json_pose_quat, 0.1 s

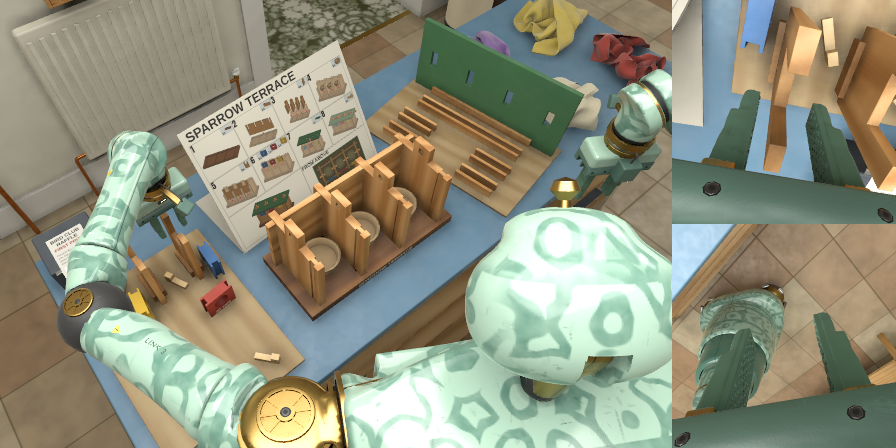R 415 -322 264, 1 0 -100, -1 -100 0, 44. L 525 451 148, 0 0 -100, -53 85 0, 36. Base. Camera -79 210 1005, 55 -8 -83, -14 -99 0
{"right": {"position": [0.415, -0.322, 0.264], "rotation": [0.001, 1.000, -0.004, 0.003], "gripper": 0.044}, "left": {"position": [0.525, 0.451, 0.148], "rotation": [0.001, 0.274, -0.962, 0.001], "gripper": 0.036}, "base": [0.000, 0.000, 0.000]}

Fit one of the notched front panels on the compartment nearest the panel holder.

{"left": {"position": [0.526, 0.451, 0.121], "rotation": [0.000, 0.274, -0.962, 0.001]}}
